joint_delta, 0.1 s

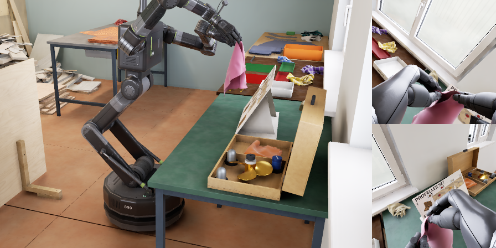R joints 144 8 -123 98 83 -68 157, 553 1 1180, 55 39 -74, 58 -82 0, 0, tips 15 43 125, 24 52 126, 6 52 126, -10 43 56, -22 42 51. L joints 72 25 -56 123 13 -100 137, 537 51 1154, 70 -59 -40, -64 -77 1, 0, tips 18 -42 125, 25 -53 126, 7 -47 124, -10 -43 56, -22 -42 51. Torso joints 283. Base. Camera 904 -2218 1556, -26 90 -36, 96 28 2

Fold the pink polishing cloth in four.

R485532523520471503478501t501519493i497490496m500491495r500500500l501499500 L502513509505527519480501t500478490i496512495m497508495r500500500l501501501 B500500500
